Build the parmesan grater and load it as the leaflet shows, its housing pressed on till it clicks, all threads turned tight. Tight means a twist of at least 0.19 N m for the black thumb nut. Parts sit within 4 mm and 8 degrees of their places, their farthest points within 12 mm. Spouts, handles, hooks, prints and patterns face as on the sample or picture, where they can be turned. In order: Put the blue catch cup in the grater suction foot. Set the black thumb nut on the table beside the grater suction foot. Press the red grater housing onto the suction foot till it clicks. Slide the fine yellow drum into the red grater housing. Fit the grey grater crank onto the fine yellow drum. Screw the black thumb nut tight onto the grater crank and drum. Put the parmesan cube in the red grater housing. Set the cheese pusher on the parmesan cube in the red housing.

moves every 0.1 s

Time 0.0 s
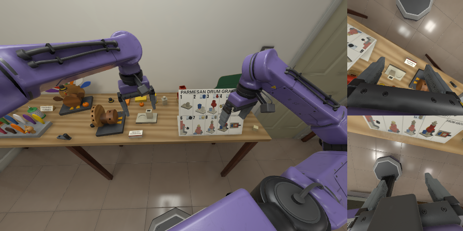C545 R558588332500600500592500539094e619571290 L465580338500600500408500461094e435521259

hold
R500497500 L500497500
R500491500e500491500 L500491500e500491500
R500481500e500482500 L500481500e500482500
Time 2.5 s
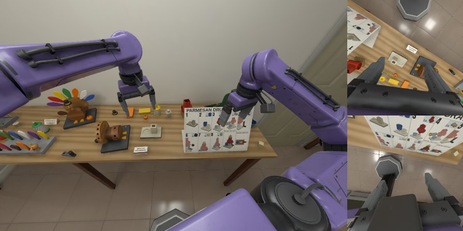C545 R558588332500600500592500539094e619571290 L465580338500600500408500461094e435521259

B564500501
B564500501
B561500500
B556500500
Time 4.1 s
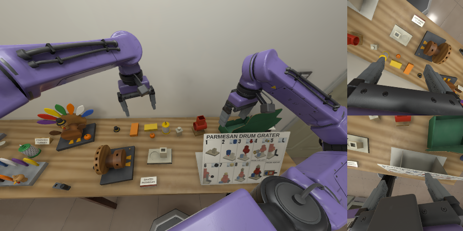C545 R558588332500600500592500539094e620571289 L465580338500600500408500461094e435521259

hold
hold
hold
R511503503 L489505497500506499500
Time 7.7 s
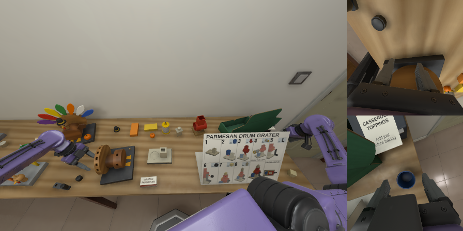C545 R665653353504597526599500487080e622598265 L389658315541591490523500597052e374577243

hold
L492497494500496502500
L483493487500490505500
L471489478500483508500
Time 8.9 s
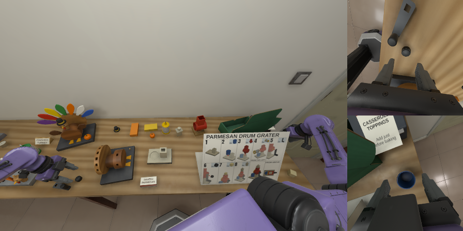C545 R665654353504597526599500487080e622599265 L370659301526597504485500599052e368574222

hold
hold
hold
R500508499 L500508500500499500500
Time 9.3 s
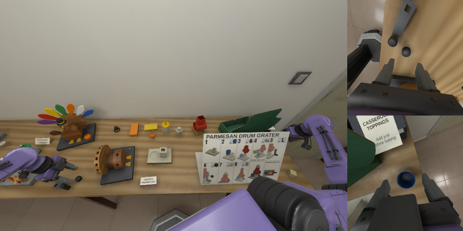C545 R665654353504597526599500487080e622599265 L370659301525597504485500599052e368574222

R500517499 L500516500500497500500
R500525498 L500524500500496500500
R500529498 L500527500500495500500
R500527498 L500526500
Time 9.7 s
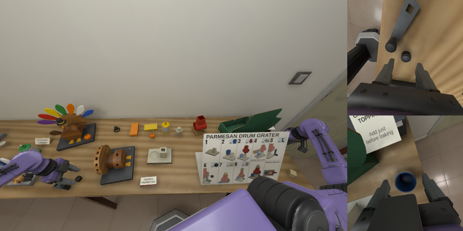C545 R665661352504597525599500487080e622600265 L370666301525597505480500598052e368575223

R500524499e497508502 L500522500
R500520499e497508503 L499518500
R499516499 L500515500
R500511500 L500510500
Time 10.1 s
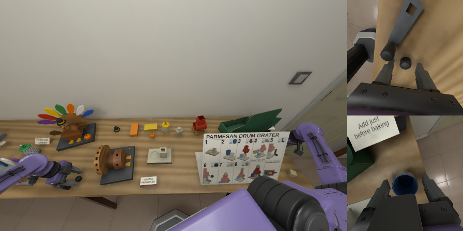C545 R665667352504597526599500487080e621602266 L370672301525597505479500598052e368577226

hold
R500502500
hold
hold
R500500500500500501495 L500500500500500500495
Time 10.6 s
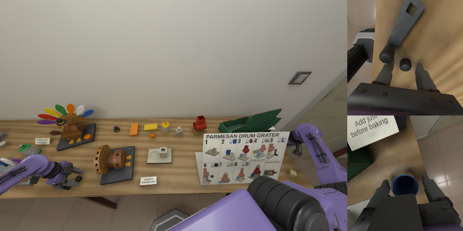C545 R665668352504597526599500487080e621602267 L370673301525597505479500598052e369578226

hold
R500500500500500500495 L500500500500500500495
hold
R500500499500500500495 L500500500500500500495
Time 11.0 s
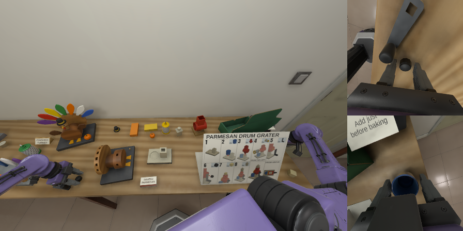C545 R665668352503597526599500487065e621602267 L370673301525597505479500598036e369578226

hold
R500500500500500500495 L500500500500500500495
hold
R500500500500500500495 L500500500500500500495
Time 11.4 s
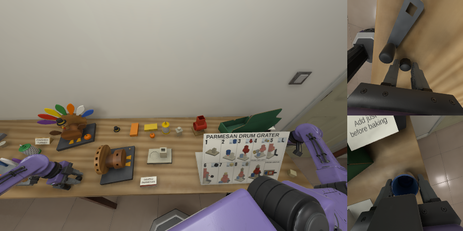C545 R665668352503597526599500487057e621602267 L370673301525597505479500598028e369578226

hold
R500499500500500500495 L500500500500500500495
hold
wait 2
R499487500 L500488500
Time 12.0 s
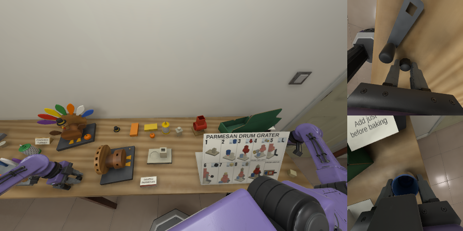C545 R665668352503597525599500487057e621602267 L370673301525597505479500598027e369578226

R498472500 L502475500
R496453500e504491491 L508458501500498500500
R494439499e505489491 L516446502500496499500
R492429500e505486493 L526438504500494499500
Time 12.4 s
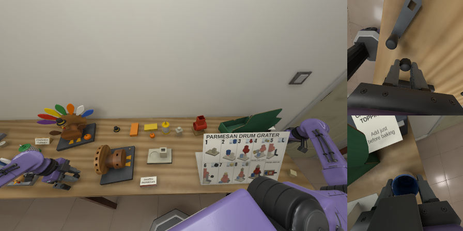C545 R664657352503597526599500487057e622600264 L372662301525597506478500597027e368574222

R492424501e505483497 L534435505500493500500
R492422503e505481503 L541437507499492500500
R492422504e505480508 L545439508499491500500
R492422506e504479512 L549442510499489499500
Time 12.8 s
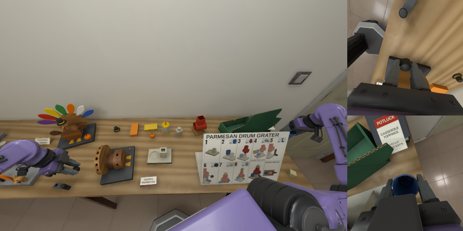C545 R662633353503597526599500487057e623595264 L384642304524597508470500595027e368567218

R491423507 L552445512500488499500
R488423509 L554448513500487499500
R485424511 L553451514500487500500
R480426514 L546458513500488500500
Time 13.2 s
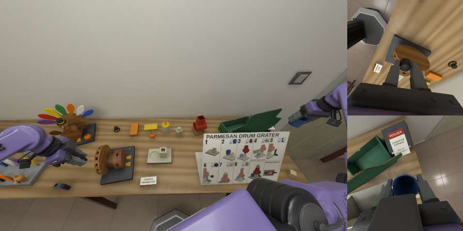C545 R659609355503597526599500487057e624587270 L400625308523597511457500590027e369560220

R474430517500499500500 L536467511500490500500
R462439521499495500500 L523479507500493499500
R450450523498490499500
R439466524497485498500
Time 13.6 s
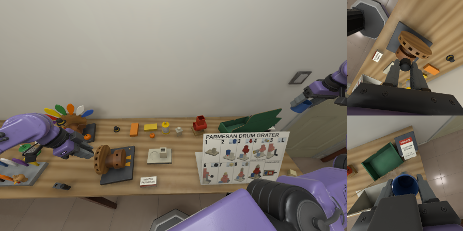C545 R648589361502597525600500491057e623579279 L409617310522597513449500586027e371554224

R431481522497480498500
R427496520496478498500
R426507517496477499500
R426516514496476499500
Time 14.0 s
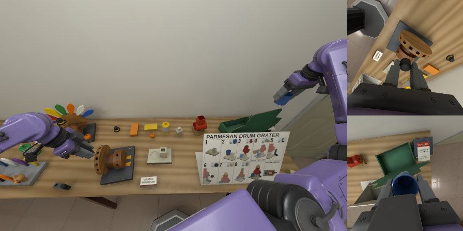C545 R627585367500598522599497513057e622576284 L410617311522597513449500586027e372554224

R425521512496476500500
R425524510497477500500
R425526508497478500500
R426528507498478500500
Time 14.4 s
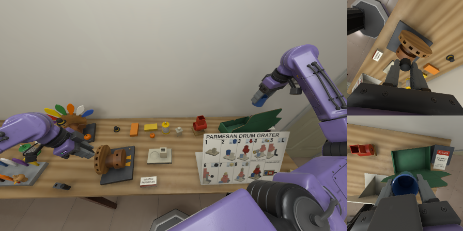C545 R606591371497598518594497534057e620575287 L409617311522597513449500586027e371554224

R427530505498479501500
R427531504498479501500
R428532503498479501500
R428532503498479501500
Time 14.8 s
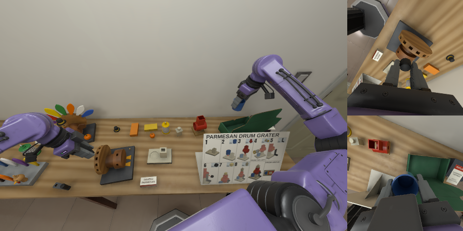C545 R581601372493599514582498557057e618574293 L409617311522597513449500586027e371554224

R428533502498480501500
R428533501499480501500
R428534499499481502500
R428534498500481502500
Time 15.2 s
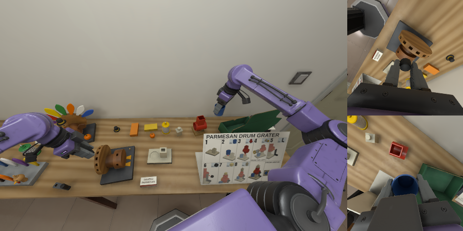C545 R559612373490599510568500573057e613572301 L409617311522597513449500586027e371554224

R429534497500481502500
R429533496500481502500
R429534495500481502500e469503533
R429534494500481502500
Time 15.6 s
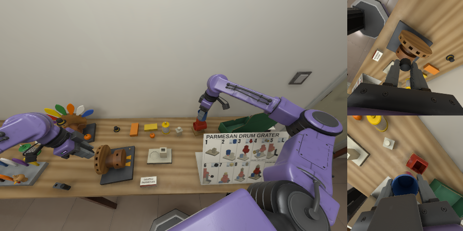C545 R536622372487599506552501585057e605571311 L409617311522597513449500586027e371554224

R429534493500481502500
R429533492500481503500
R429534491501481503500e457509530
R429534488501481503500e457513527
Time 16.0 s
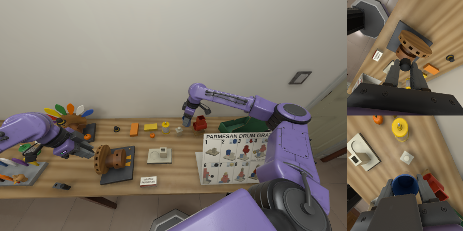C545 R517631369485599503536503593057e593573321 L409617311522597513449500586027e371554224

R429533487501481503500e454515524
R430533484501481503500e452516522
R431533481501481504500e450518519
R432532478501481504500e451518515 Le499503500
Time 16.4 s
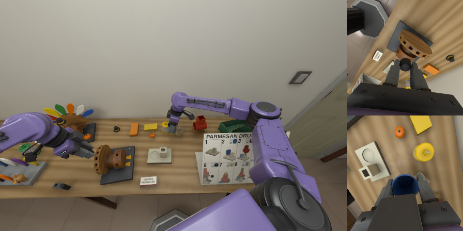C545 R493643364481598499514504599057e578577328 L410617311522597513449500586027e372554224

R433531474502480504500e451518512
R436529467502479504500e455519508
R441526459502479505500e460518505
R455519448502479505500e475514502
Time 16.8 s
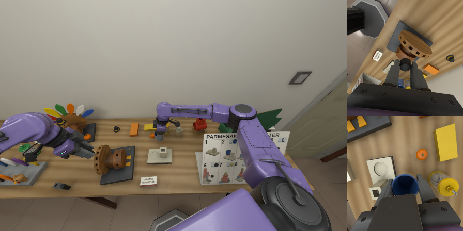C545 R475651356479598496494503600057e563583331 L410617311522597513449500586027e371555224

R471512440502481505500e490510500
R490504443501485504500
R503498453501490503500
R507496470500494501500
